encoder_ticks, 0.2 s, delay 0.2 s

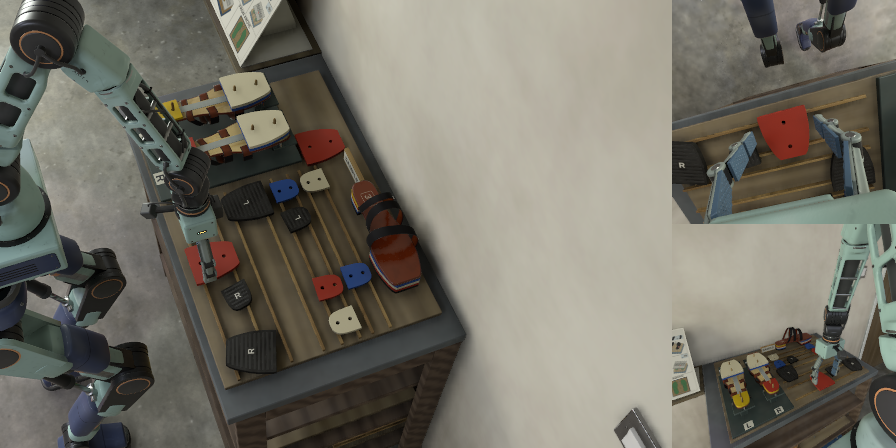R joints 11 23 -13 133 13 25 -35, 348 -137 65, 0 0 -100, 1 100 0, 99. Torso joints 334. Base. Camera 191 -1049 1612, 24 48 -84, 93 -37 5
2176,2310,1894,3561,2195,2332,1649,99,334,0,0,2048

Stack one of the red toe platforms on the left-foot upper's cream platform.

2197,2354,1919,3561,2216,2288,1630,99,334,0,0,2048
